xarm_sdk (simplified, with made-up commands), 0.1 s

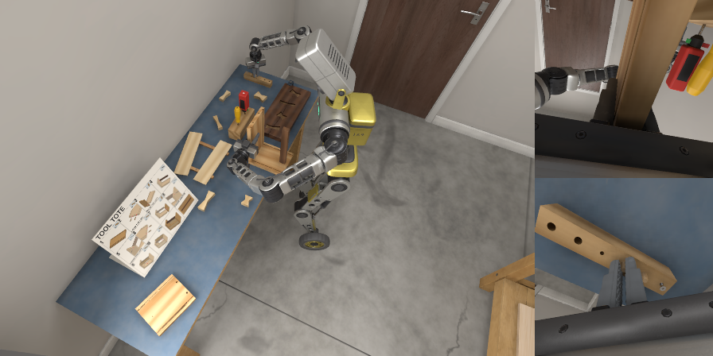R 428 -559 53, 0 0 -100, 93 37 -1, 6. L 390 -3 170, -38 -93 0, 93 -38 -1, 18. Base. Camera 306 1043 1473, 1 -52 -85, -100 -6 3
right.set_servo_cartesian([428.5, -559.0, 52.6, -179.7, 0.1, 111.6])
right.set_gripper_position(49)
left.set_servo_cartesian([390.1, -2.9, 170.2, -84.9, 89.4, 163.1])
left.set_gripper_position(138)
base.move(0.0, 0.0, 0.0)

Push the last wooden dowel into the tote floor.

right.set_servo_cartesian([428.7, -559.1, 52.8, -179.7, 0.1, 111.6])
right.set_gripper_position(3)
left.set_servo_cartesian([389.9, -3.3, 169.9, -79.5, 88.6, 168.5])
left.set_gripper_position(0)
